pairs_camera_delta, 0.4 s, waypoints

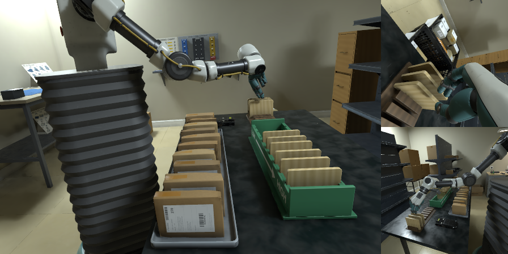R 321 -145 1095, 50 83 24, 7 -32 94, 16, tips 15 31 124, 24 62 125, 7 63 125, -10 40 66, -22 39 59. Base. Camera 1093, -9 -95 -31

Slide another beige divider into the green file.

position x=+1 y=+18 z=+2 rotation rx=+2.6 ry=+0.2 rz=+0.2 thumb thumb_x=+0 thumb_y=+0 thumb_z=+0 index index_x=+0 index_y=+0 index_z=+0 middle middle_x=+0 middle_y=+0 middle_z=+0 ring ring_x=+0 ring_y=+0 ring_z=+0 little little_x=+0 little_y=+0 little_z=-1 | base forward=+0 left=+0 turn_left=+0.0
